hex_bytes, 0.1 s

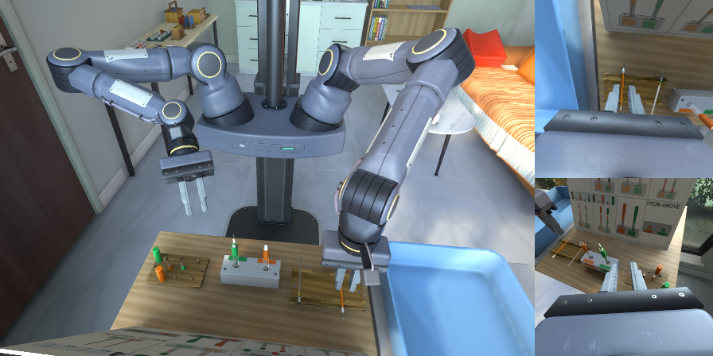R -153 473 489, 27 55 -79, -95 0 -32, 22. L 153 542 351, 0 100 -2, -99 0 13, 15. Base. Camera 1401, 0 62 78, 100 0 0

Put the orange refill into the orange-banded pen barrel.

800800800800800800CC48017FA807800800800DBF800800800
